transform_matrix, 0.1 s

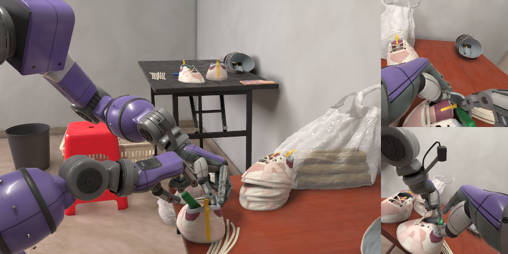R 444 277 109, 20 60 -78, 43 66 62, 19, tips 15 23 125, 16 70 126, 7 43 74, -10 40 66. L 485 344 68, 49 -43 -76, -66 -75 0, 0, tips 14 -39 125, 25 -50 126, 6 -53 126, -10 -43 56. Camera 822 -277 444, -53 80 -29, 84 55 0
right matrix: -0.878 0.435 0.200 0.444 0.461 0.656 0.597 0.277 0.128 0.616 -0.777 0.109; gripper: 0.019; thumb: 0.015 0.023 0.125; index: 0.016 0.070 0.126; middle: 0.007 0.043 0.074; ring: -0.010 0.040 0.066
left matrix: 0.571 -0.657 0.492 0.485 -0.496 -0.754 -0.430 0.344 0.654 0.001 -0.757 0.068; gripper: 0.000; thumb: 0.014 -0.039 0.125; index: 0.025 -0.050 0.126; middle: 0.006 -0.053 0.126; ring: -0.010 -0.043 0.056

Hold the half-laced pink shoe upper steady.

right matrix: -0.878 0.435 0.200 0.440 0.461 0.656 0.597 0.268 0.129 0.616 -0.777 0.125; gripper: 0.021; thumb: 0.015 0.022 0.125; index: 0.016 0.071 0.126
left matrix: 0.571 -0.657 0.492 0.485 -0.496 -0.754 -0.430 0.344 0.654 0.002 -0.757 0.068; thumb: 0.015 -0.043 0.123; index: 0.025 -0.056 0.127; middle: 0.006 -0.055 0.125; ring: -0.010 -0.042 0.060
